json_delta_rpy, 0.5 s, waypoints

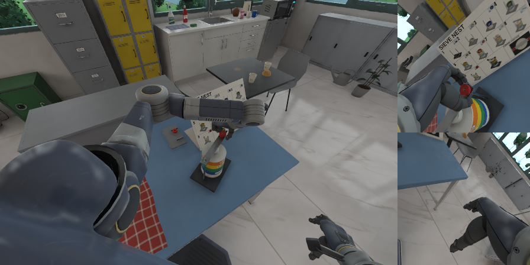R 353 -267 902, 0 1 -100, 100 0 0, 96, tips 15 -12 123, 21 102 125, 4 107 125, -12 107 122, -28 105 102. L 532 160 1020, 0 0 -100, -45 -89 0, 42, tips 15 -19 125, 23 -75 125, 7 -76 125, -10 -41 66, -22 -39 59. Base. Head 30 48. Camera 102 39 1510, 58 33 -75, 50 -87 0

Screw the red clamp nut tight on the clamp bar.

{"right": {"position": {"x": 0.1, "y": 0.2, "z": 0.2}, "thumb": {"thumb_x": 0.0, "thumb_y": -0.1, "thumb_z": 0.3}, "index": {"index_x": 0.3, "index_y": 4.1, "index_z": -2.1}, "ring": {"ring_x": -0.1, "ring_y": 0.3, "ring_z": 0.4}, "little": {"little_x": 0.0, "little_y": 0.0, "little_z": -0.7}}, "left": {"position": {"x": 0.0, "y": 0.0, "z": -0.4}, "rotation": {"roll": 0.1, "pitch": 0.1, "yaw": 0.2}, "grip": 0.14, "thumb": {"thumb_x": 0.1, "thumb_y": -8.0, "thumb_z": 0.0}, "index": {"index_x": 0.0, "index_y": 10.7, "index_z": 0.7}, "middle": {"middle_x": 0.0, "middle_y": 9.9, "middle_z": 0.0}, "ring": {"ring_x": -0.1, "ring_y": 0.1, "ring_z": -0.6}, "little": {"little_x": 0.3, "little_y": 0.0, "little_z": 0.0}}, "base": {"forward": 0.0, "left": -0.2, "turn_left": 0.0}}
